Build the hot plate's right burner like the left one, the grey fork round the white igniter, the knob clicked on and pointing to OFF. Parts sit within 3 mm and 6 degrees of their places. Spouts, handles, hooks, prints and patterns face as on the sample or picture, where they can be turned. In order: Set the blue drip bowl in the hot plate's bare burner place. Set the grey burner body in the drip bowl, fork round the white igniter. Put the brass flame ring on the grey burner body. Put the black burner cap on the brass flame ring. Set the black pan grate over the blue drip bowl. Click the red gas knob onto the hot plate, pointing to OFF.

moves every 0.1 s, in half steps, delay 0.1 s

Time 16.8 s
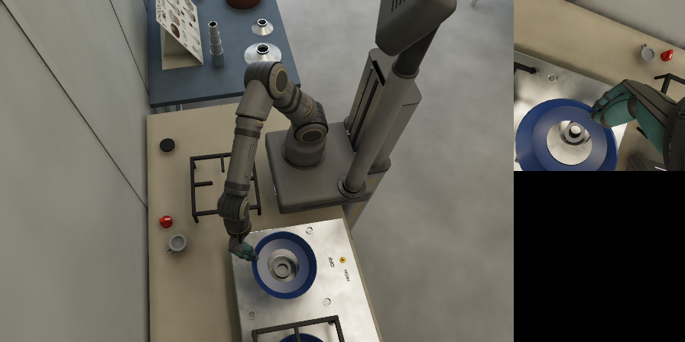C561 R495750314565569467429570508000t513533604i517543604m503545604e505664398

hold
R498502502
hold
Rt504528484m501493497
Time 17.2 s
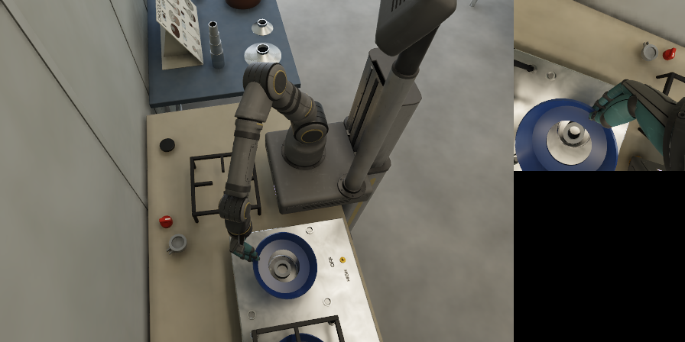C561 R496751314565569467429570508000t513533604i517543604m503545603e504665398

hold
hold
R502508502500500504500
R504520502499500510500
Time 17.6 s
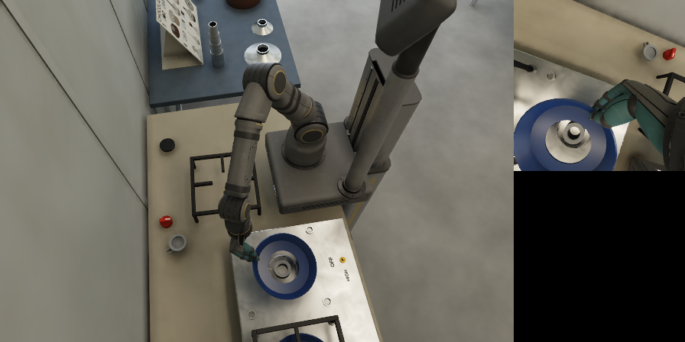C561 R496752314565569467429570508000t513533604i517543604m504545604e504665397

R504530502501498514500
R504534502501498516500
R500534502501500518500
R498532502501500518500
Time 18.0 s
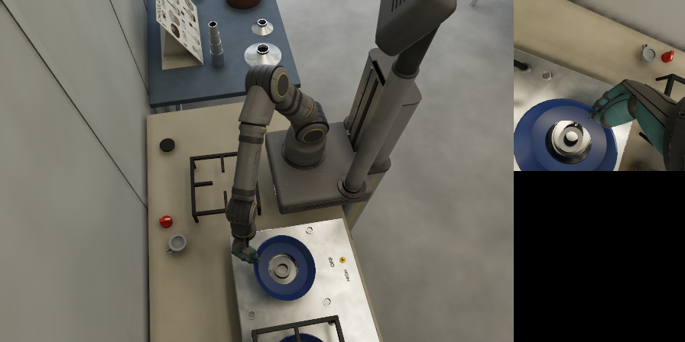C561 R496757314559574468424564507000t513533604i517543604m504545604e505664395

R498530502501500518500
R498528502501500516500
R498526504501500514500
R496522502501500512500
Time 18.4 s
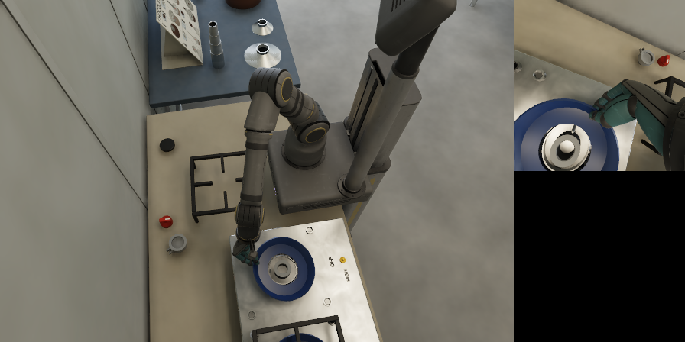C561 R496762314551580469418556508000t513534603i517544604m504545604e507664392

R496522504501500510500
R496520502501500508500
R498518502
R496516502500500504500
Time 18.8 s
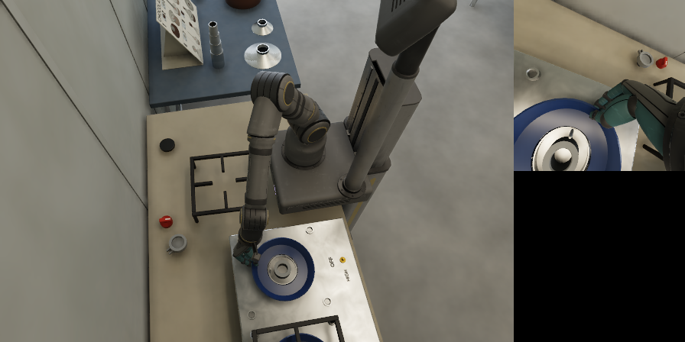C561 R495766315547583469415551509000t513535603i517544605m504545604e508665389

R498516502t504526486i499482490m500492496
R496514502
R498510502
hold
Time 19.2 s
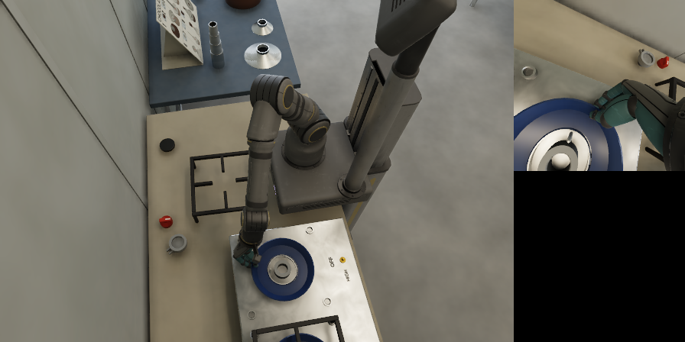C561 R495769315546584469414550509000t513535603i518544605m503545604e508665388

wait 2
R498498502t501514494i499491496m501496498
R498496502t500501500i500500501m500499500
R496494502t500499500i500501500m500501500
R496492502t500499500i500501500m499502500
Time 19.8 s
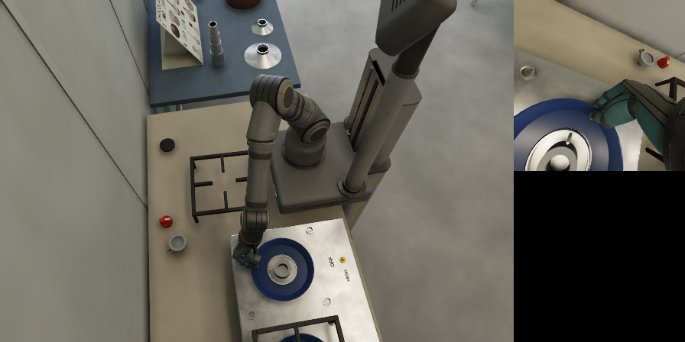C561 R494769315546584469414550509000t513533604i518546606m503546605e508666387

Rt500499499i500502499m500502499
Rt500498499i500502499m500503499
Rt500495500i500505499m500504500
Ri500506500m500504501
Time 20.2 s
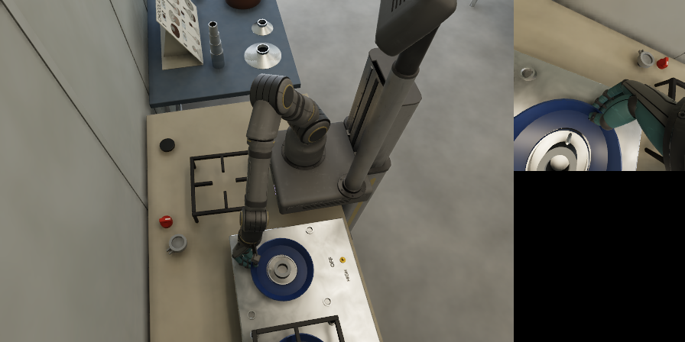C561 R494768315546584469414550509004t513531603i518548605m503549604e508665388

Rt500496501
Ri500502501
R496490506
R487478509m500501500e499494518
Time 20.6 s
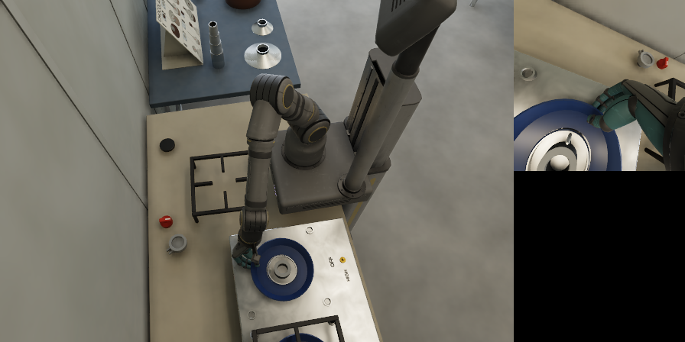C561 R494768315546584469414550509013t513527604i518553605m503552605e508665388

R481460515e504488528
R477442516e511482537
R479424515
R487410509
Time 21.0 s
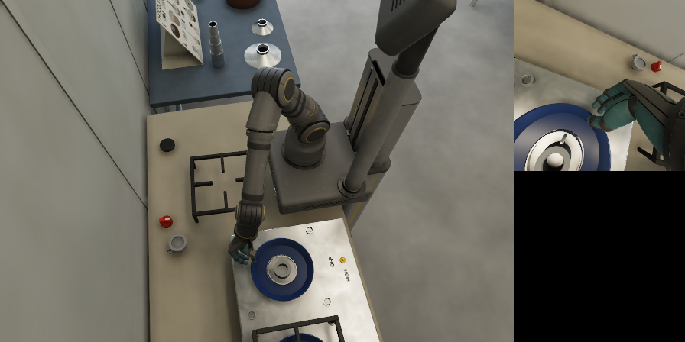C561 R491762317545584469414550509014t513526604i518553605m503553605e509663392

R494412506
R498426504
R500450502
R500472502
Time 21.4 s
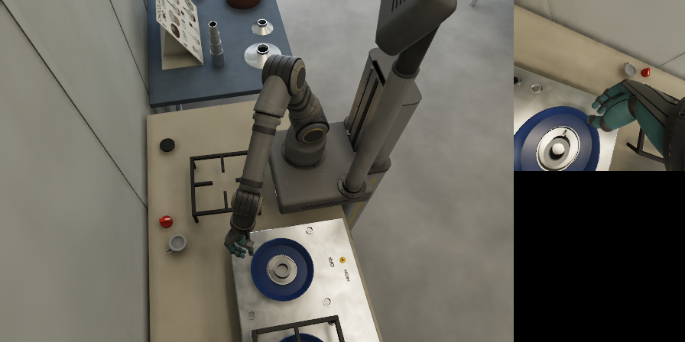C561 R490748317545584469414550509014t513526604i518553605m503553605e515659397

hold
hold
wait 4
R496500500
hold
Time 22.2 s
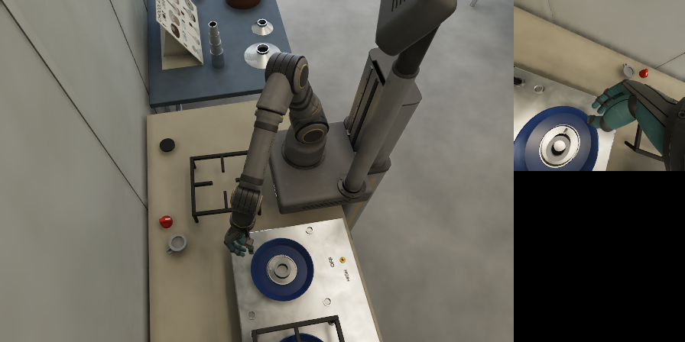C561 R490746317546584469414550509014t513526604i518553605m503553605e517659398

hold
hold
hold
B496500500
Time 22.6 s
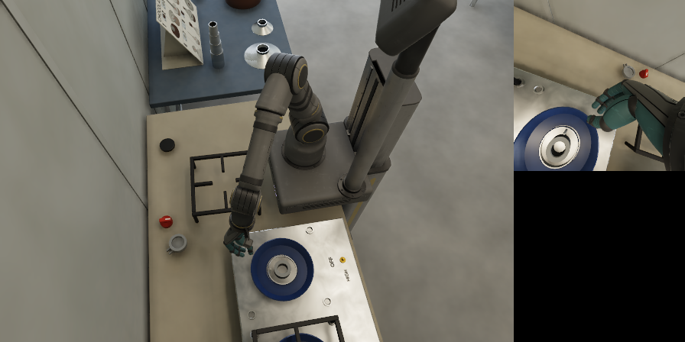C561 R490746317546584469414550509014t513526604i518553605m503553605e516659398

B485500500
B472500500
B468500500
B476500500
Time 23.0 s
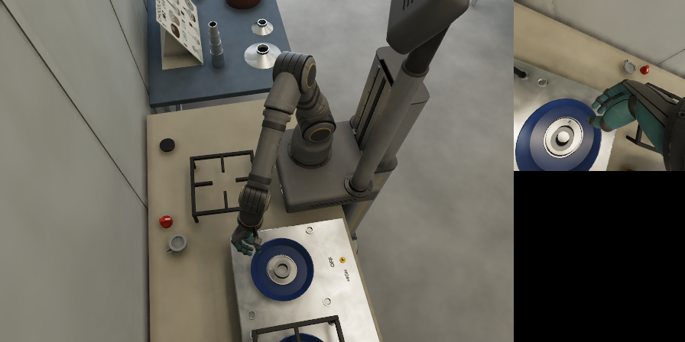C561 R498746318546584469414550509014t513526604i518553605m503553605e522659399

B489500502
B494499511
B490497525
B482495540
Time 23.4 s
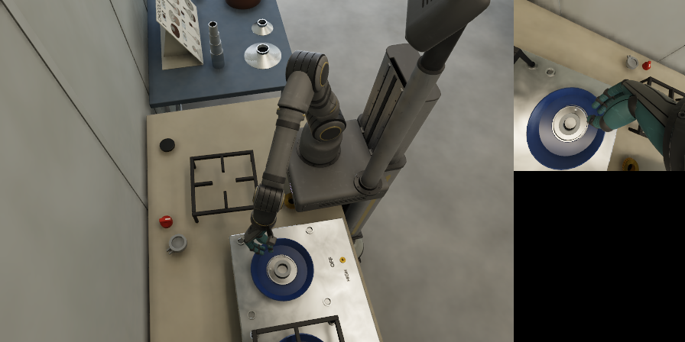C561 R505746318547583470414550507014t513526604i518553605m503553605e529659400

B475493552
B470492561
R500498504 B466490568
B465490572
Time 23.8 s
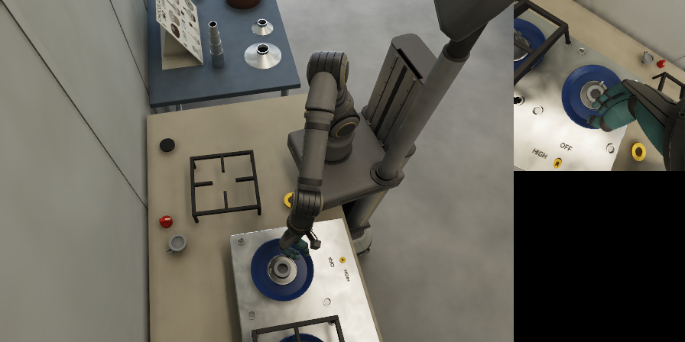C561 R532746315550584478414550493014t513526604i518553605m503553605e541659399

B465490572
B467490569
B470491563
B475493553
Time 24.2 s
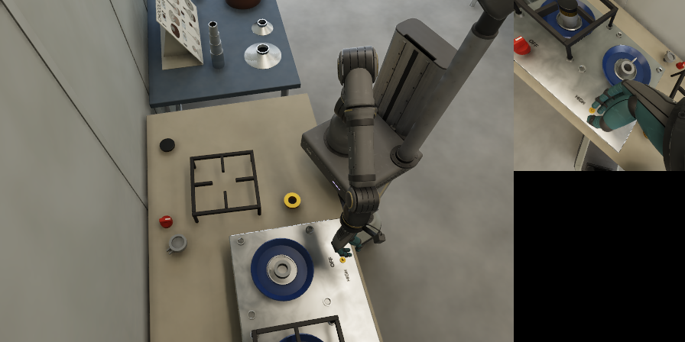C561 R567746318554584489417550474014t513526604i518553605m503553605e558659402

B480495541
B486496528
B494498514
hold
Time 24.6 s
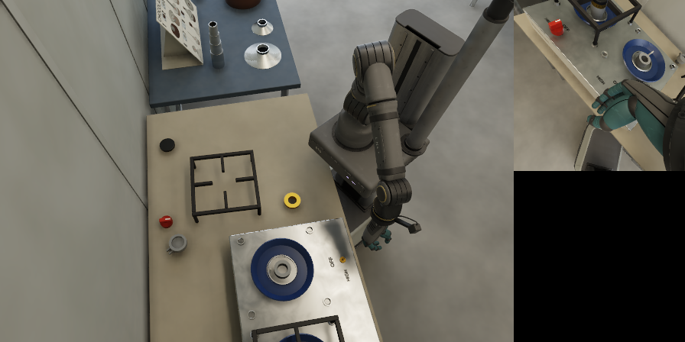C561 R585746323555584495421550465014t513526604i518553605m503553605e568659406

hold
hold
hold
R492500501t500494500i500505500m500505500
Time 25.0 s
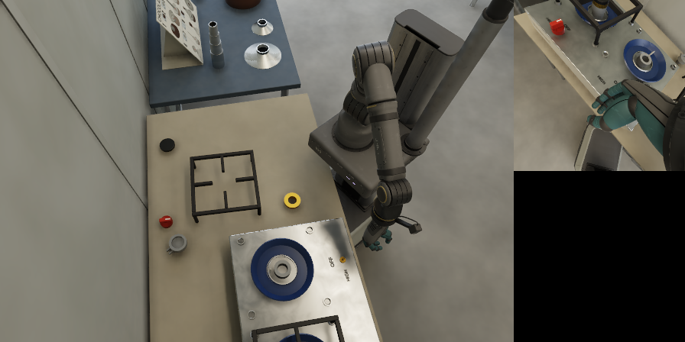C561 R585746323555584496421550465014t513526604i518553605m503553605e568659406

R488502501t500489500i500510500m500511500
R488502501t500484500i500515500m500515500
Rt500482500i500517500m501516500
Rt500481500i500518500m501518500
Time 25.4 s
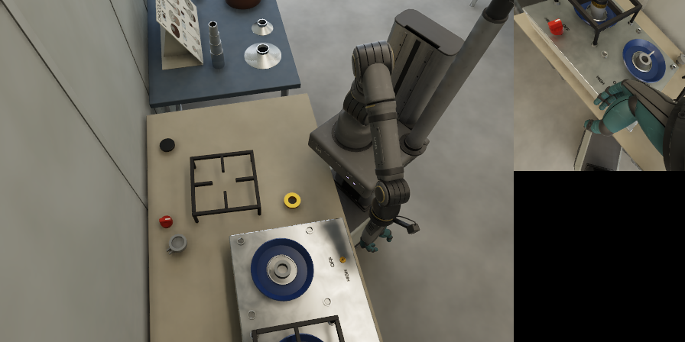C561 R584746323555584496421550465038t513514604i518565606m503565605e568659406

Rt500484500i500516500m500516500
R498498502
hold
hold
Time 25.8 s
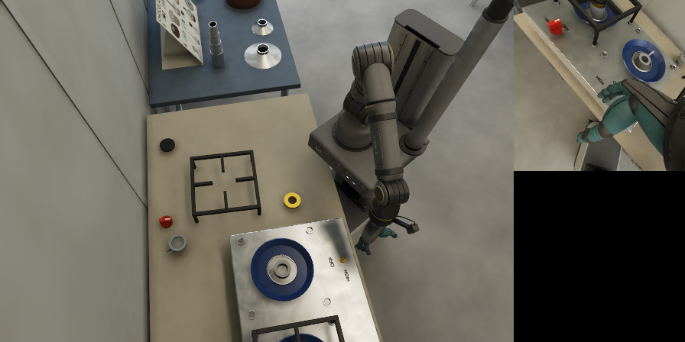C561 R583746323555584496421550465074t513497604i518583606m503582605e568659406

R496498496498500496500
R491498485495502490500
R482496469489504479500e485506491
R468494450482508471500e477510484
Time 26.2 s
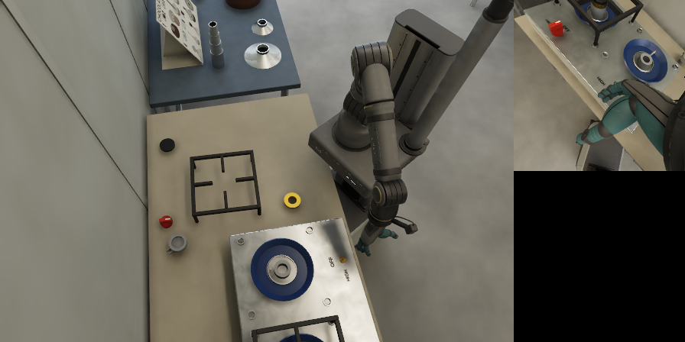C561 R583746321557582494422552465075t513496604i518583606m503583605e567659406

R445490430472514466500e469516480
R412488411462522465500e458522475
R367486398452532468500e450528474
R315488396445544480500e446532472
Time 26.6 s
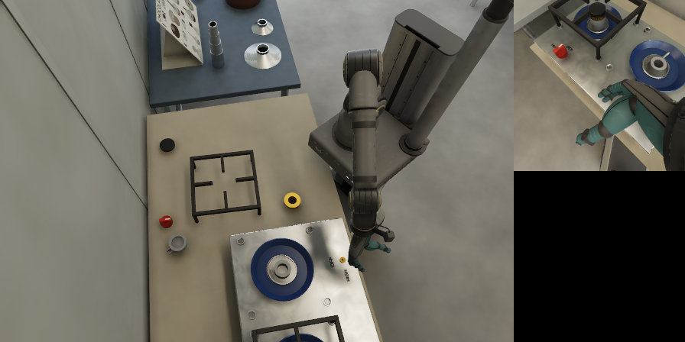C561 R574744309570567477430560462075t513496604i518583606m503583605e563661403

R260496410442556496500e442538472
R210510441449568514500e440542474
R170526484460578531500e440546476
R152542537477586544500e443548478
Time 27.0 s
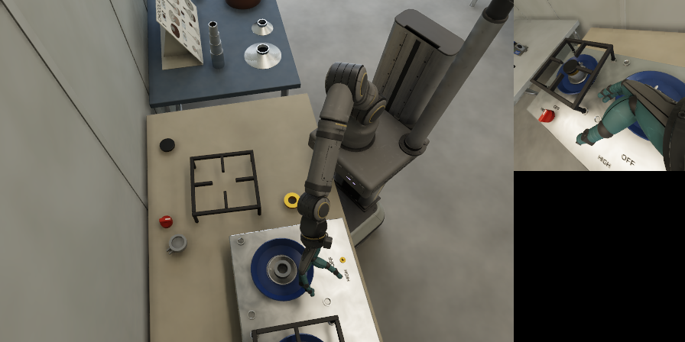C561 R535743294558553438420551468075t513496604i518583606m503583605e553667398

R155554591494588550500e445550480
R179560637512586551500e451550484
R219558666525582546500e455546487
R266556680535574539500e463542489
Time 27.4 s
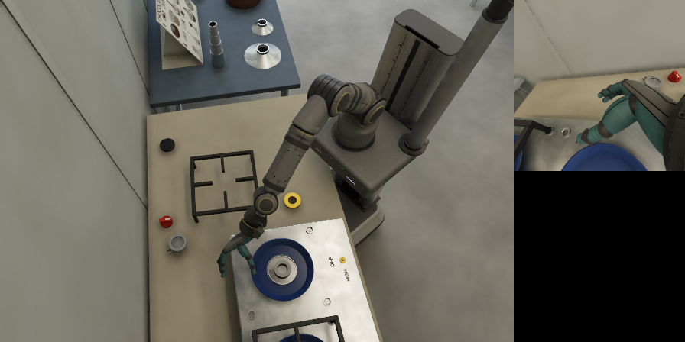C561 R479752308509560420404526509075t513496604i518583606m503583605e544675395

R317548673538564529500
R367538651535550521500
R409526618529538514500
R446516576520524507500
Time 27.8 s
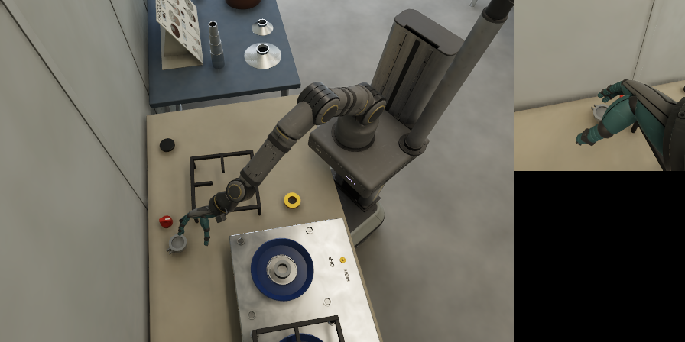C561 R448760336473573437410505544075t513496604i518583606m503583605e538682394

R473508540
R491502517504506502500
hold
hold
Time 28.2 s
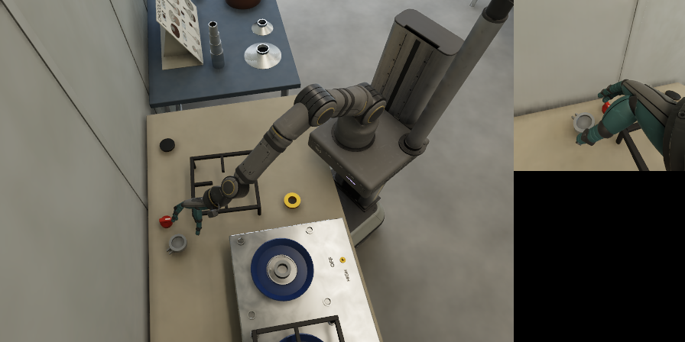C561 R443762344467576444414500551075t513496604i518583606m503583605e536684394

hold
R500502500
R500514500
R500532500
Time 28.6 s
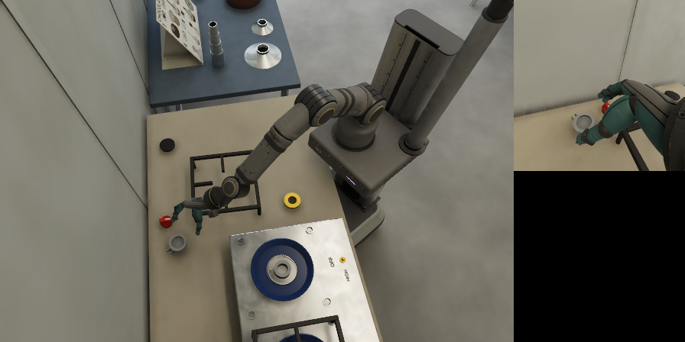C561 R443762344466576444414500552075t513496604i518583606m503583605e536684394

R500556500
R500572500
R500568500
R502554500
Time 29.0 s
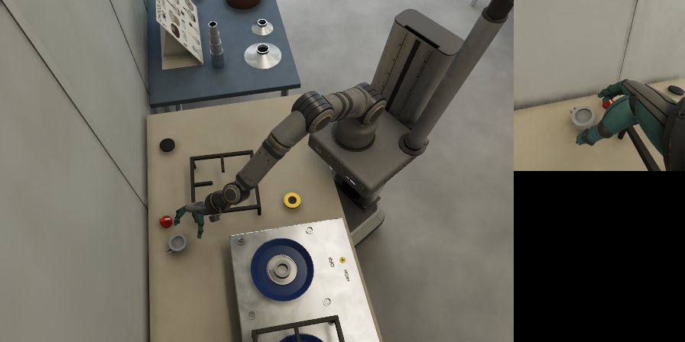C561 R443771344466576444414500552075t513496604i518583606m503583605e535688392

R502534500
hold
hold
hold
